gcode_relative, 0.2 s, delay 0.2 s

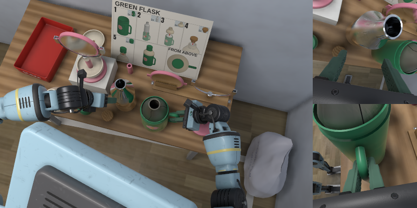R 515 -116 853, -6 72 -69, 100 8 0, 14. L 485 149 973, 35 -29 -89, 1 -95 31, 66. Base. Camera 205 -124 2024, 28 7 -96, 25 -97 0

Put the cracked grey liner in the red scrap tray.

T1 G91 G1 X0.0 Y0.0 Z0.0 A0.0 B0.0 C0.0 S0.5
T2 G91 G1 X-0.8 Y-47.4 Z12.7 A4.2 B-7.1 C-11.5 S65.8
